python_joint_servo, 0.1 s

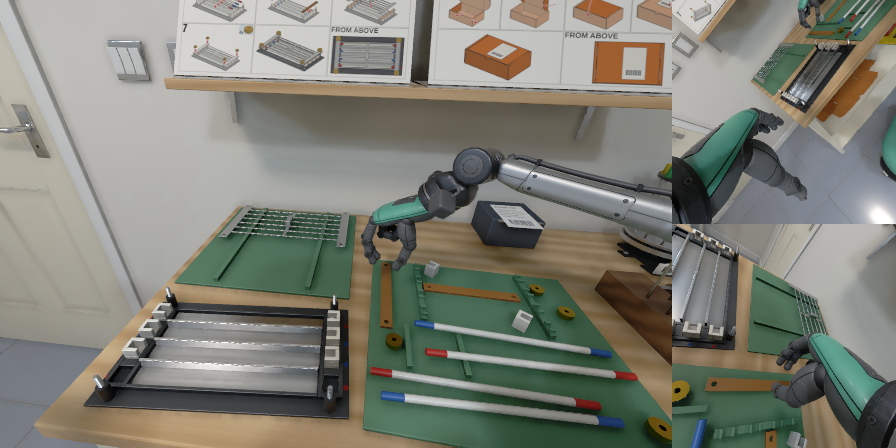R joints 113 51 -93 90 104 -56 -15, 619 -150 892, 0 2 -100, 63 78 2, 27, tips 15 26 124, 24 68 125, 6 68 125, -10 40 66, -21 39 60. L joints 111 125 -60 131 124 -83 -18, 304 386 1011, 0 1 -100, -86 51 1, 96, tips 15 12 123, 21 -106 124, 4 -106 125, -13 -107 122, -28 -104 102. Torso joints 138. Base. Head -6 14. Camera 216 -10 1198, 86 -10 -49, -10 -99 3
right.servo_j([1.973, 0.885, -1.625, 1.566, 1.824, -0.976, -0.259])
right.gripper.move(0.027)
right.move_thumb(0.015, 0.026, 0.124)
right.move_index(0.024, 0.068, 0.125)
right.move_middle(0.006, 0.068, 0.125)
right.move_ring(-0.010, 0.040, 0.066)
right.move_little(-0.021, 0.039, 0.060)
left.servo_j([1.939, 2.189, -1.040, 2.284, 2.163, -1.450, -0.315])
left.gripper.move(0.096)
left.move_thumb(0.015, 0.012, 0.123)
left.move_index(0.021, -0.106, 0.124)
left.move_middle(0.004, -0.106, 0.125)
left.move_ring(-0.013, -0.107, 0.122)
left.move_little(-0.028, -0.104, 0.102)
torso.move(0.138)
base.move(0.000, 0.000, 0.000)
head.move(-0.105, 0.243)

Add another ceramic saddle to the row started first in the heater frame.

right.servo_j([1.953, 0.938, -1.599, 1.484, 1.834, -1.018, -0.316])
right.move_little(-0.021, 0.039, 0.059)
